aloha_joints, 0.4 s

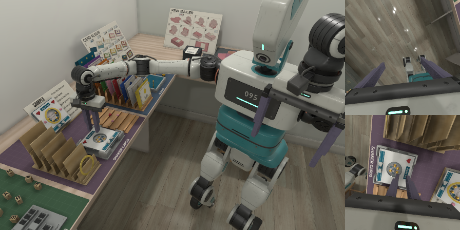R joints 76 61 -60 69 -103 104 -23, 505 -504 913, 1 -1 -100, 47 -88 1, 25. L joints 156 27 -125 80 -36 104 -139, 400 187 1218, 0 0 -100, 0 -100 0, 128. Torso joints 311. Base. Camera 874 231 1603, -61 -49 -62, -65 75 4
[2.722, 0.474, -2.184, 1.402, -0.630, 1.814, -2.419, 1.00, 1.320, 1.073, -1.040, 1.210, -1.804, 1.808, -0.409, 0.19, 0.311, 0.000, 0.000, 0.000]

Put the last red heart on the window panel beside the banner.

[2.722, 0.474, -2.184, 1.403, -0.630, 1.813, -2.418, 1.00, 1.189, 1.395, -1.004, 1.450, -1.657, 1.752, -0.589, 0.19, 0.311, 0.000, 0.000, 0.000]
